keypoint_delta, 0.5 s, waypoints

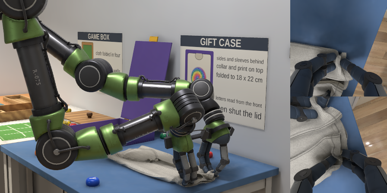R 116 434 1254, 15 99 7, 37 1 -93, 9, tips 0 -13 146, 12 12 147, -12 14 147. L 203 433 1321, -8 100 -2, 66 3 -75, 7, tips 0 12 146, 12 -13 146, -12 -12 147. Base. Camera 454, 0 16 99, 100 0 0

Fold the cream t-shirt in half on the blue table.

R499502501502501493496501510t500509501i500489500m500491500 L499502502494500506503501495t500497500i500507501m500509500 B500500500
